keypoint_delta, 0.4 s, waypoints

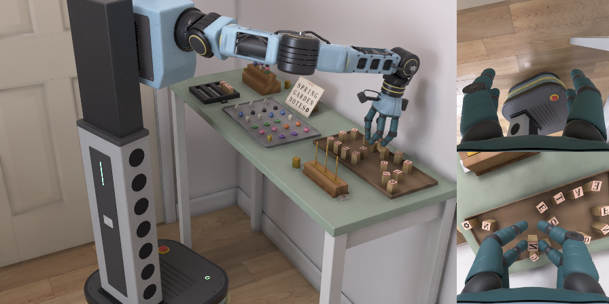R 399 717 1417, -20 98 -3, -16 0 99, 13, tips 19 -15 131, 19 14 131, -19 15 131, -19 -16 131. L -451 1161 1969, 0 100 0, 96 0 30, 112, tips 19 66 131, 19 -66 131, -19 -66 131, -19 66 131. Base. Camera 1626, -1 47 88, 100 1 0

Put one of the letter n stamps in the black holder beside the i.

R446474569494500513505500504t500501500m500496498r500505499 L499501502502499498502499498 B500501500
